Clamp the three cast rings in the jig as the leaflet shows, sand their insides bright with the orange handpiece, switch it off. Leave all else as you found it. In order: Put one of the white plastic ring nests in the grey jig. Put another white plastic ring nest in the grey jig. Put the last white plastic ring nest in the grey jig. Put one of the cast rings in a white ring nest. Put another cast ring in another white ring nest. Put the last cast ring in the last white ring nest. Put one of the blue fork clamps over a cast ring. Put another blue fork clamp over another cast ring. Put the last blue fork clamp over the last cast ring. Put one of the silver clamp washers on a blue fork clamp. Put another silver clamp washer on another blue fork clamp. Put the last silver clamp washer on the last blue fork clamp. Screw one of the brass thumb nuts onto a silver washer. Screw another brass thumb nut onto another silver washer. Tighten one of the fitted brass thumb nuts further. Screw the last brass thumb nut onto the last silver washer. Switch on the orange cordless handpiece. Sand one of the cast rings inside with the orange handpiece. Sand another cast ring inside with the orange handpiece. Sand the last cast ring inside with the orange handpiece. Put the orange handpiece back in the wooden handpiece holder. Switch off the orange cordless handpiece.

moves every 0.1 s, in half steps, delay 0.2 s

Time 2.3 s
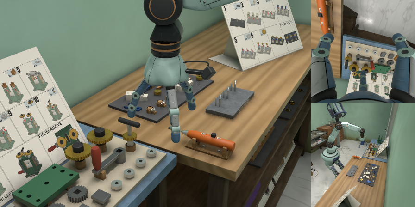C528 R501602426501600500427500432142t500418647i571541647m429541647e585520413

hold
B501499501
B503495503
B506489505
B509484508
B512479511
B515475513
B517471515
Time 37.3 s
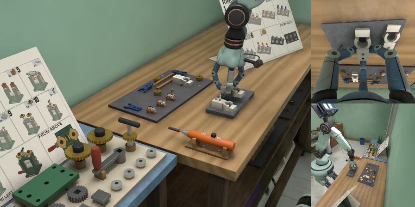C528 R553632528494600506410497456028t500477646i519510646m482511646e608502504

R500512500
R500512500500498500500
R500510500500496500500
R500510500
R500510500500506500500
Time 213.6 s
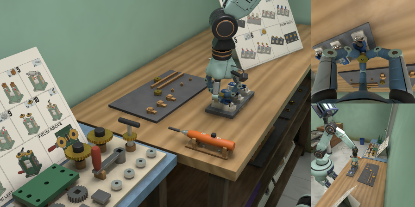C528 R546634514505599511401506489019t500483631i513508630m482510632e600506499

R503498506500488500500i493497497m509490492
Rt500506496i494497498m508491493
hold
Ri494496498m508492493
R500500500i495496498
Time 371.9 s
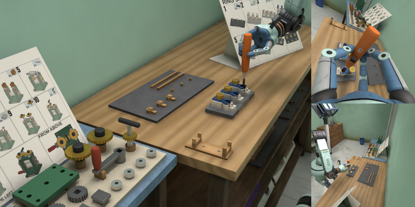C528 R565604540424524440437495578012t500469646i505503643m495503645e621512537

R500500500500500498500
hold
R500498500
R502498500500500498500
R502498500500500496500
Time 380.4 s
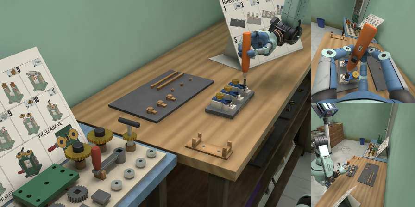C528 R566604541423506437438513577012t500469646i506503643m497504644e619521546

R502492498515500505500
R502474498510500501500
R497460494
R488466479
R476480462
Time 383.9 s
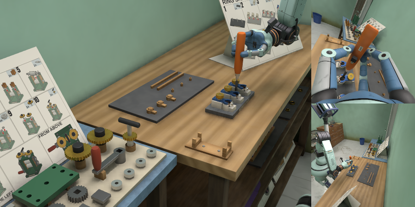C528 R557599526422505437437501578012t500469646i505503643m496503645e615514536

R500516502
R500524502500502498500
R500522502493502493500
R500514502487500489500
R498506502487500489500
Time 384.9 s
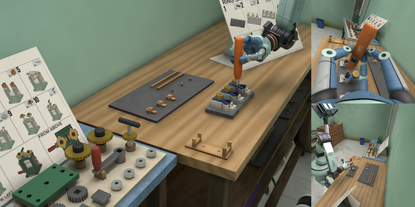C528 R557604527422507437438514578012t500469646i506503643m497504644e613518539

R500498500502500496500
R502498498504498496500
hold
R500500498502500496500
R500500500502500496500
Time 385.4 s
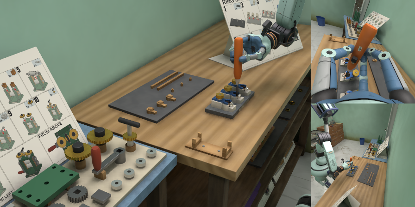C528 R557604527423511437439514578012t500469646i506503643m497504644e614516537

R500498500502500498500
R500498500502500498500
R502498498502500496500
R502498498502500496500
R500500500502500498500
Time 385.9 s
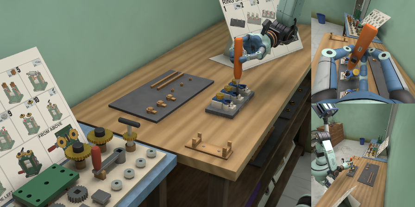C528 R557604527423514437439513578012t500469646i506503643m497504644e614514536

R500500500502500498500
R500500500502500498500
R502498498502500498500
R502498500502500498500
R500498500502500498500
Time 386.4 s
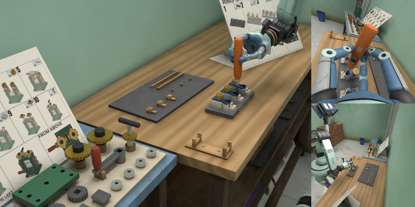C528 R557604527424517438439513578012t500469646i506503643m497504644e615513534

R500500500502500498500
R500500500502500498500
R500498500502500498500
R502498500502500498500
R502500498502500498500
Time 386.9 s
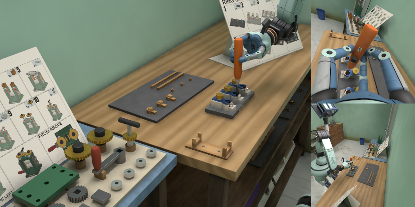C528 R557604527424519438439512578012t500469646i506503643m497504644e615512533

R500500500502500498500
R500498500
R500498500502498498500
hold
R502500500502500498500
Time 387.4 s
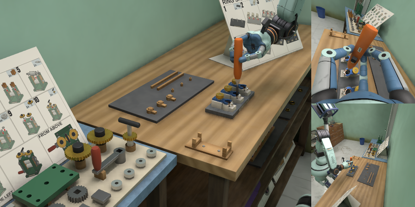C528 R557604527424521438439511579012t500469646i506503643m497504644e616511532

hold
R502498500502500498500
R500498500
R500500498502500500500
R500500500502500500500
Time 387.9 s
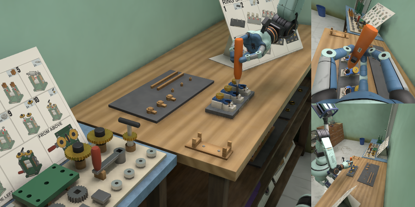C528 R557604527425523438439510579012t500469646i506503643m497504644e616510531

R502498500502500498500
R502498500502500498500
hold
R500500500502500500500
hold
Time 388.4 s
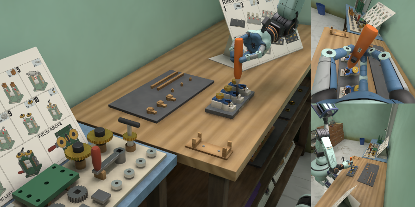C528 R557604526425524439439509579012t500469646i506503643m497504644e616510530

R502500500502500498500
hold
hold
R500498500
hold
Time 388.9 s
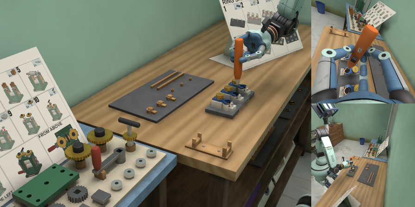C528 R557604526425525439439507579012t500469646i506503643m497504644e617509530

hold
hold
hold
R502500500502498500500
hold
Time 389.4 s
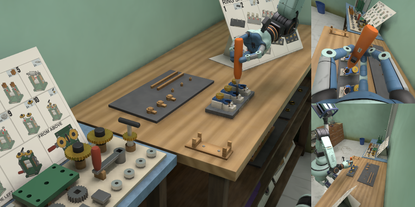C528 R557604526425525439439508579012t500469646i506503643m497504645e617509530

R500498500502500500500
hold
R502500500502500498500
R502500500
R500498500502500500500
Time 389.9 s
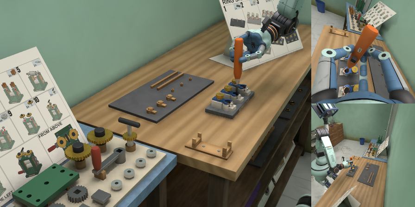C528 R557604526425525439438506579012t500469646i506503643m497504645e617509530

hold
R502500500502500500500
hold
R502500500502500500500
R500498500
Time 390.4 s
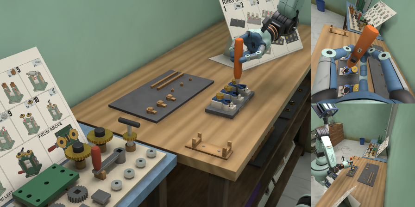C528 R557604526425526440438505579012t500469646i506503643m497503645e617508529

R500498500502500500500
hold
R502500502502498500500
hold
R500500500502500500500
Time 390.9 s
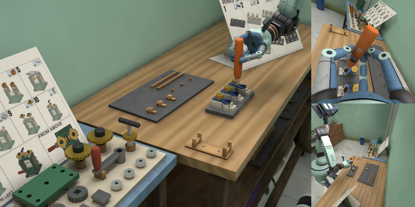C528 R557604526425527440438503579012t500469646i506503643m497503645e617508529

hold
R502498500502500500500
R502498500502500502500
R500500500502500502500
hold
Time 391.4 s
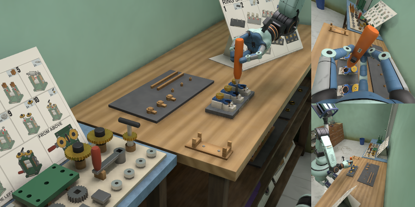C528 R557604526425527440438502578012t500469646i505503643m496503645e617508529

R500500502502500500500
hold
R502498500502500502500
hold
R502500500502500502500
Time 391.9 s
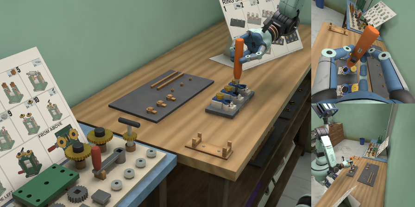C528 R557604526424527440438500578012t500469646i505503643m496503645e617508529

hold
hold
R500498502502498502500
hold
R500500500502500502500
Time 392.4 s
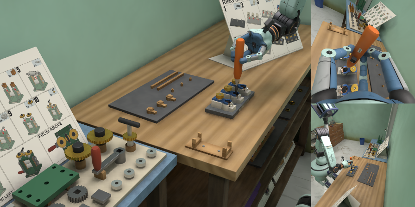C528 R557604526424526441438498579012t500469646i505503643m496503645e617508529

hold
R502500500500500502500
hold
R500498502502500502500
R500498502502500502500
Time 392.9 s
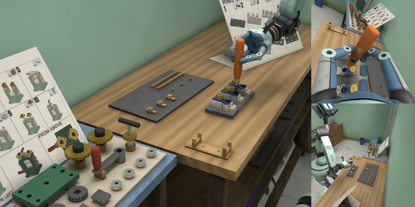C528 R557604526424525440438496578012t500469646i505503643m496503645e617509529

R500500500502500502500
R502500500500500502500
R502500500500498504500
hold
R500500502500500502500
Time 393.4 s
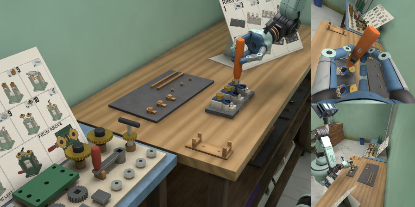C528 R557603526423523441438495578012t500469646i505503643m496503645e617509530

R500498500500500502500
R500498500500500504500
hold
R502502502500500504500
hold
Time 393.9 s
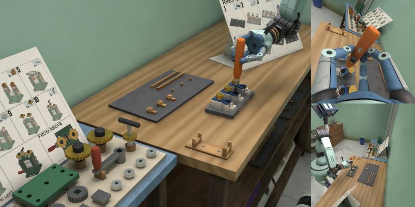C528 R557603526423521440438493578012t500469646i505503643m496503645e617510531

hold
R500498500
hold
hold
hold
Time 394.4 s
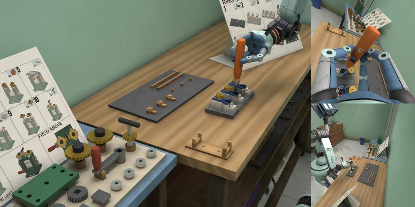C528 R557603526422519440438492578012t500469646i505503643m496503645e616511532

hold
R500500502500500502500
R500500502500500504500
R500500502500500504500
R500500500500498504500
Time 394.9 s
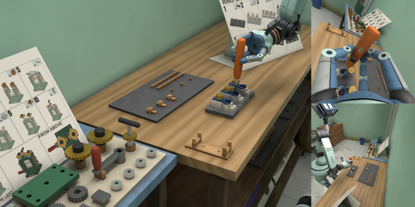C528 R557603526422519440438492578012t500469646i505503643m496503645e616511532

R502500500500498504500
R502500500498500504500
hold
R500500502500500504500
R500500502498500504500
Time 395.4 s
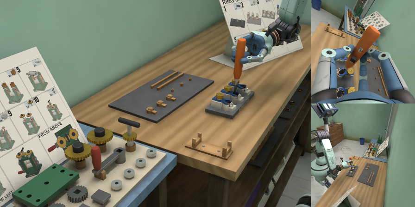C528 R557603526422515439438490578012t500469646i505503643m496503645e616512534

R500500502498500504500
R500500500498500504500
R500500500498500504500
R500500500498500504500
R500500502499498506500
